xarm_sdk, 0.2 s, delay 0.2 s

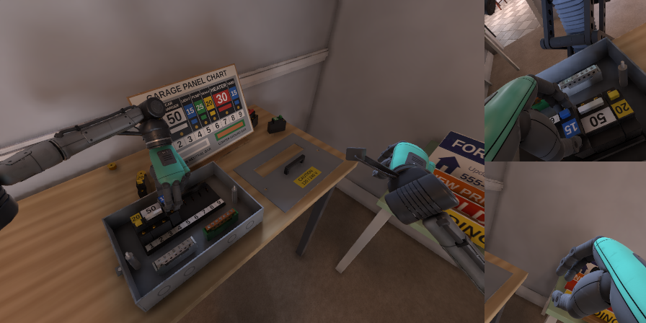R 470 -361 183, 53 -17 -83, 57 -66 50, 20, tips 15 29 124, 24 64 125, 6 65 126, -10 40 66, -21 39 60. L 470 167 93, -14 17 -98, 80 61 -1, 38, tips 16 -19 124, 24 -72 126, 7 -72 125, -10 -43 56, -22 -41 51. Base. Camera 130 -5 533, 73 -5 -68, -6 -100 1
right.set_servo_cartesian([470.4, -360.6, 183.0, 149.1, -14.6, 49.2])
right.set_gripper_position(180)
right.move_thumb(14.7, 29.1, 124.3)
right.move_index(23.6, 64.1, 125.1)
right.move_middle(6.0, 64.6, 125.7)
right.move_ring(-9.6, 40.3, 65.8)
right.move_little(-21.4, 39.5, 59.5)
left.set_servo_cartesian([469.9, 166.9, 92.6, -179.2, -12.6, 127.1])
left.set_gripper_position(335)
left.move_thumb(15.5, -19.2, 124.3)
left.move_index(23.6, -72.0, 125.5)
left.move_middle(6.6, -72.1, 125.3)
left.move_ring(-9.8, -43.0, 56.1)
left.move_little(-21.6, -41.4, 51.0)
base.move(0.0, 0.0, 0.0)

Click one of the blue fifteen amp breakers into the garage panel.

right.set_servo_cartesian([470.2, -360.7, 183.0, 149.1, -14.6, 49.2])
right.set_gripper_position(178)
right.move_thumb(14.6, 28.9, 124.3)
right.move_index(23.9, 64.0, 125.1)
right.move_ring(-9.6, 40.4, 65.7)
right.move_little(-20.8, 39.5, 58.9)
left.set_servo_cartesian([469.9, 166.4, 74.0, -179.2, -12.6, 127.1])
left.set_gripper_position(203)
left.move_thumb(18.6, -47.1, 116.3)
left.move_index(22.4, -57.1, 121.5)
left.move_middle(5.4, -58.0, 120.5)
left.move_ring(-10.1, -42.4, 55.8)
left.move_little(-21.3, -41.4, 50.9)
base.move(0.0, 0.1, 0.0)
